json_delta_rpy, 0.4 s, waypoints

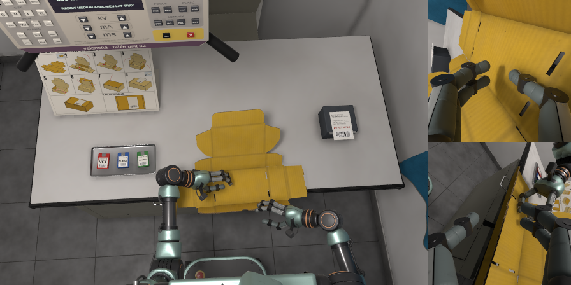R 332 -127 871, 19 85 -49, 54 32 78, 57, tips 0 -38 146, 12 37 147, -12 37 147. L 460 0 832, -1 -82 -57, -33 54 -78, 25, tips 0 21 145, 12 -21 147, -12 -21 146. Base. Camera 128 66 2234, 33 -2 -94, -5 -100 1

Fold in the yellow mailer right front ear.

{"right": {"position": {"x": 17.8, "y": -57.1, "z": -6.7}, "rotation": {"roll": -3.9, "pitch": -4.1, "yaw": 15.2}, "grip": 0.47, "thumb": {"thumb_x": 0.0, "thumb_y": -1.2, "thumb_z": 0.0}, "index": {"index_x": 0.0, "index_y": 0.3, "index_z": 0.0}, "middle": {"middle_x": 0.0, "middle_y": 0.3, "middle_z": 0.0}}, "left": {"position": {"x": -2.4, "y": 0.8, "z": -6.8}, "rotation": {"roll": 0.2, "pitch": 0.6, "yaw": 0.0}, "grip": 0.36, "thumb": {"thumb_x": 0.0, "thumb_y": 19.6, "thumb_z": 3.3}, "index": {"index_x": 0.0, "index_y": 0.3, "index_z": -0.4}, "middle": {"middle_x": 0.0, "middle_y": 0.5, "middle_z": -0.4}}, "base": {"forward": 0.0, "left": -0.2, "turn_left": 0.0}}
